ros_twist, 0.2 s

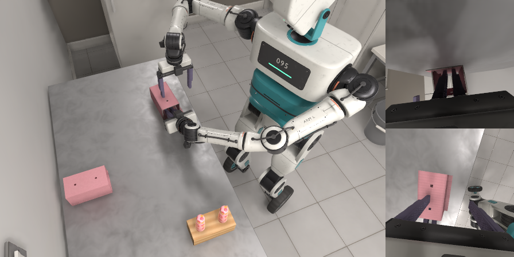R 336 -355 84, 1 0 -100, -96 26 -1, 119. L 407 -325 19, -22 -86 -46, 97 -25 0, 14. Base. Camera 883 373 1027, -39 -44 -81, -75 66 0

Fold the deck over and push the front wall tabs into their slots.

right_twist: {linear: {x: -0.020, y: 0.004, z: -0.027}, angular: {x: 0.00, y: 0.00, z: 0.00}}
right_gripper: {position: 0.119}
left_twist: {linear: {x: 0.000, y: 0.000, z: 0.000}, angular: {x: 0.00, y: 0.00, z: 0.00}}
left_gripper: {position: 0.014}
cmd_vel: {linear: {x: 0.000, y: 0.000}, angular: {z: 0.00}}
